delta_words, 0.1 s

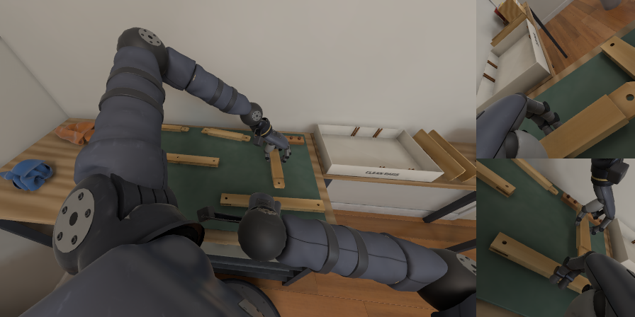R 45 460 196, -1 100 0, 25 1 97, 57, tips 15 10 124, 24 82 126, 7 82 125, -10 40 66, -22 39 59. L 147 493 453, 0 100 0, -100 0 3, 33, tips 15 -23 124, 23 -71 125, 6 -71 125, -10 -43 56, -22 -42 51. Base. Camera 561, 0 73 68, 100 0 0

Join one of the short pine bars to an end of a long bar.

R right 0 close 1t500500500i500500500r500500500l501500499 L left 55 up 1 away 2 cw 1 tipleft 1 close 15t502480495i499509498m500509497r500500500l501501501 B500500500
